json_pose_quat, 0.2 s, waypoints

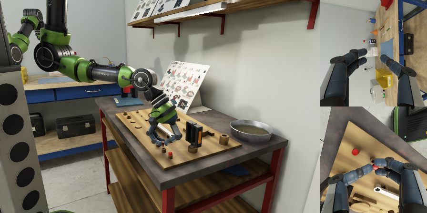R 88 -530 890, 0 0 -100, 12 99 0, 2, tips 0 -10 129, 12 9 131, -12 9 130. L 610 413 1241, 90 33 -30, -29 -10 -95, 30, tips 0 24 145, 12 -23 146, -12 -23 146. Base. Camera -504 -705 1223, 91 29 -30, 31 -95 1
{"right": {"position": [0.088, -0.530, 0.890], "rotation": [0.001, 0.060, 0.998, 0.000], "gripper": 0.002, "thumb": [0.000, -0.010, 0.129], "index": [0.012, 0.009, 0.131], "middle": [-0.012, 0.009, 0.130]}, "left": {"position": [0.610, 0.413, 1.241], "rotation": [0.484, -0.660, 0.465, -0.337], "gripper": 0.030, "thumb": [0.000, 0.024, 0.145], "index": [0.012, -0.023, 0.146], "middle": [-0.012, -0.023, 0.146]}, "base": [0.000, 0.000, 0.000]}

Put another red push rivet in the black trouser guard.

{"right": {"position": [0.107, -0.514, 0.906], "rotation": [0.000, 0.141, 0.990, 0.000], "gripper": 0.000, "thumb": [0.000, -0.007, 0.127], "index": [0.012, 0.007, 0.129], "middle": [-0.012, 0.007, 0.129]}}
